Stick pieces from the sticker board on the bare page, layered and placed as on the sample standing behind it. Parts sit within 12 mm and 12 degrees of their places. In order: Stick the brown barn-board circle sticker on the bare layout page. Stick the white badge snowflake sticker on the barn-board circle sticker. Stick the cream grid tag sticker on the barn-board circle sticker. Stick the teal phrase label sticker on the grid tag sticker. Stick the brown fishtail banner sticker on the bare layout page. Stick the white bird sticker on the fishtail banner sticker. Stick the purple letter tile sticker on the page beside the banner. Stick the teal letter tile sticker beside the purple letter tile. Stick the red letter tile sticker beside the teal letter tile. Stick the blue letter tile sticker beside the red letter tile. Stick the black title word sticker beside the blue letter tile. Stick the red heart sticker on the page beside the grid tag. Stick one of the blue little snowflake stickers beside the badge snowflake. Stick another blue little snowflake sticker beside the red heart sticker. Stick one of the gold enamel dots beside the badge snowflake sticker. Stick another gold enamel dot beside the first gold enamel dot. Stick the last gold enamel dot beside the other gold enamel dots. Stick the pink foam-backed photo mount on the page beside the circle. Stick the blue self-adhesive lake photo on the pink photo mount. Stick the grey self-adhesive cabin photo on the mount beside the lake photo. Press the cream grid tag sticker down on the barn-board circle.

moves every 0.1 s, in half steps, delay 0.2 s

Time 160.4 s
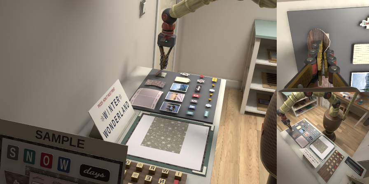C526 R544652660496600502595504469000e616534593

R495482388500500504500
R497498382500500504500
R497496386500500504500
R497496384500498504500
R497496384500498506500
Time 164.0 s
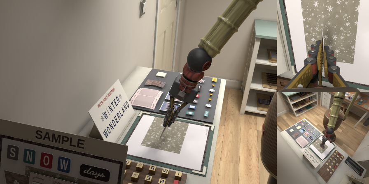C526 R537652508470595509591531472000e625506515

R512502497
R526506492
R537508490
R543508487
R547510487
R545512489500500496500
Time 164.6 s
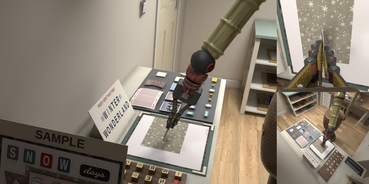C526 R542654506470595509591531472000e628506514

R542514491497500486500
R538516492492500474500
R532522492490500469500
R528528492490500467500
R524532495488500467500
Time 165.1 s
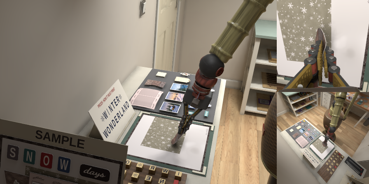C526 R553658503482598506594519471000e624506513

R520532497488500469500
R514522497493500480500
R510512497
R510504497
R508504500
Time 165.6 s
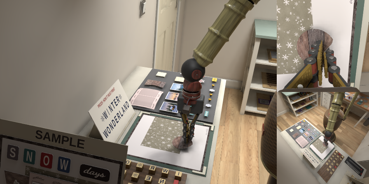C526 R557666501506600499596494471000e615512514

R504504502
R502506502
R502506502
R502506502
R502504502
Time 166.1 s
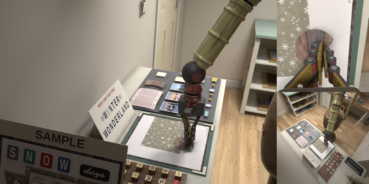C526 R558668501506600499596494471000e614514514

hold
hold
hold
R502500502500500500510
R502502502500500500507
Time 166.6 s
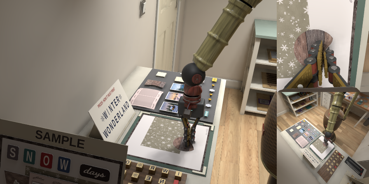C526 R558669501505600499596494471000e614514514

R504502500
R508502500500500500513
R510502499
R512500499500500500521
R512502499
R512502499500500500519
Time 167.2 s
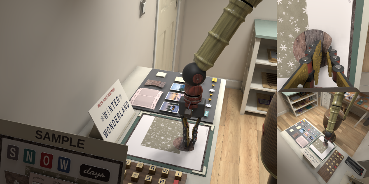C526 R559669501505600499596495471012e614514513

R512502499
R510502499500500500515
R510502499
R512500499
R514500497500500498500
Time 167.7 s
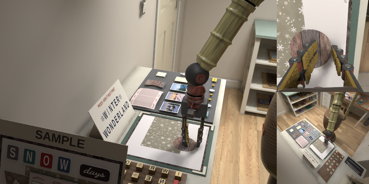C526 R561669500504600499596496471036e615513513

hold
R508502500
hold
hold
R506484506
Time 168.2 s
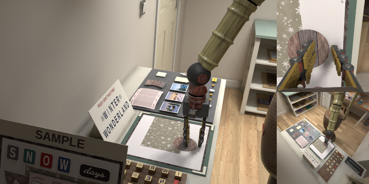C526 R562668500504600499596495471037e616512513

R509462515500500498513
R512438539500500500500
R518428563
R521444587
R524470603500500500500
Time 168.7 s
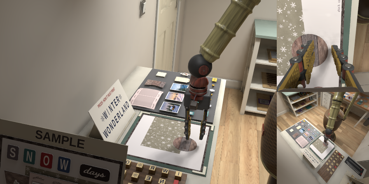C526 R564658507504600499596495471038e623505518

R525492611
R525496613
R527498613502500502500
R527496613
R529498612
